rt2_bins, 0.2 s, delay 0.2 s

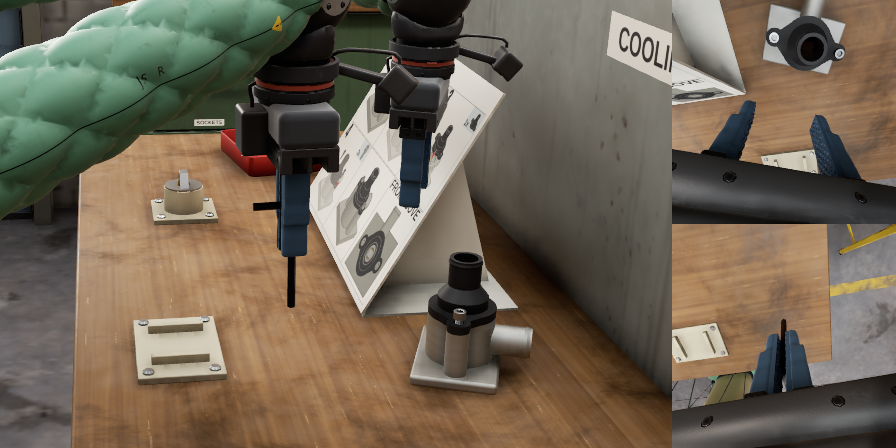R 562 -551 216, 1 0 -100, 1 -100 0, 6. L 738 -353 189, -1 0 -100, -44 -90 0, 56. Base. Camera 367 -1386 543, 25 90 -34, 97 -26 4

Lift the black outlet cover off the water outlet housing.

0 125 126 128 128 128 128 255 137 119 117 128 128 128 125 128 128 128
